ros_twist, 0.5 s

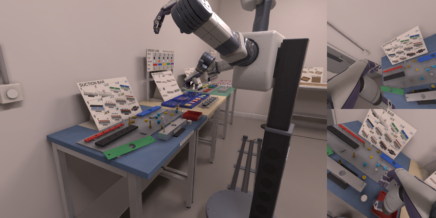R 365 120 1047, -15 11 -98, 95 29 -11, 41, tips 15 19 124, 23 75 125, 6 75 125, -10 40 66, -21 39 60. L 353 354 1377, 0 0 -100, -88 -48 0, 96, tips 15 12 123, 21 -106 124, 4 -106 125, -13 -107 122, -28 -104 102. Base. Camera -197 1052 1257, 61 -74 -28, -77 -64 1

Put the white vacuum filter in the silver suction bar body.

right_twist: {linear: {x: -0.014, y: 0.016, z: -0.039}, angular: {x: -0.16, y: -0.23, z: 0.09}}
right_gripper: {position: 0.041}
right_thumb: {thumb_x: 0.000, thumb_y: 0.000, thumb_z: 0.000}
right_index: {index_x: 0.000, index_y: 0.000, index_z: 0.000}
right_middle: {middle_x: 0.000, middle_y: 0.000, middle_z: 0.000}
right_ring: {ring_x: 0.000, ring_y: 0.000, ring_z: 0.000}
right_little: {little_x: 0.000, little_y: 0.000, little_z: 0.000}
left_twist: {linear: {x: 0.000, y: 0.000, z: 0.000}, angular: {x: 0.00, y: 0.00, z: 0.00}}
left_gripper: {position: 0.096}
left_thumb: {thumb_x: 0.000, thumb_y: 0.000, thumb_z: 0.000}
left_index: {index_x: 0.000, index_y: 0.000, index_z: 0.000}
left_middle: {middle_x: 0.000, middle_y: 0.000, middle_z: 0.000}
left_ring: {ring_x: 0.000, ring_y: 0.000, ring_z: 0.000}
left_little: {little_x: 0.000, little_y: 0.000, little_z: 0.000}
cmd_vel: {linear: {x: 0.000, y: 0.000}, angular: {z: 0.000}}
